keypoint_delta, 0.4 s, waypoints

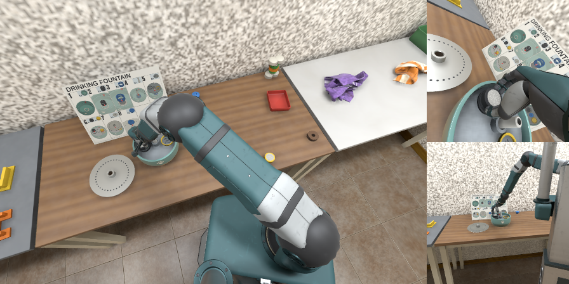R -327 824 432, 0 100 0, -77 0 63, 43, tips 15 17 124, 21 75 126, 4 74 125. Base. Camera 923, 0 88 47, 100 0 0

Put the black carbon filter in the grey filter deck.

R501508502488499510512499491t501517497i499488498m500495499 B500500500
